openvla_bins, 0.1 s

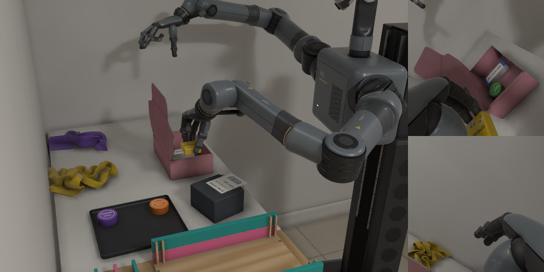R -158 -305 1543, -23 97 10, -88 -17 -44, 96, tips 17 -13 122, 29 106 123, 6 107 125, -13 40 67. L -33 22 1303, -24 90 37, 36 44 -82, 46, tips 17 -14 124, 26 -76 125, 6 -77 125, -13 -42 57. Base. Camera 736, 0 -91 -41

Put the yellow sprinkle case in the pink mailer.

128 128 128 128 128 128 255 128 128 128 128 128 128 128 128 128 128 128 128 134 122 144 128 128 128 83 128 128 128 128 128 128 128 128 128 128 128 128 128 128 128
